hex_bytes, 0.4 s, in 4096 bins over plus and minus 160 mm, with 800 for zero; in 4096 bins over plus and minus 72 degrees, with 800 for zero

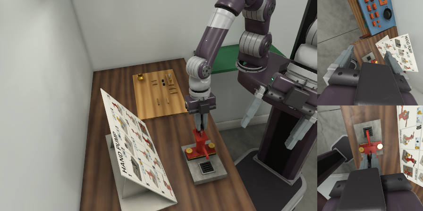R 101 632 603, 4 98 -17, -97 0 -22, 12. L 210 412 363, -43 86 -28, -86 -30 41, 94. Base. Camera 815, -5 66 75, 100 8 0

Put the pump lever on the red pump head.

7E47FA8BC80B7F5802FFF800800800800800800000800800800
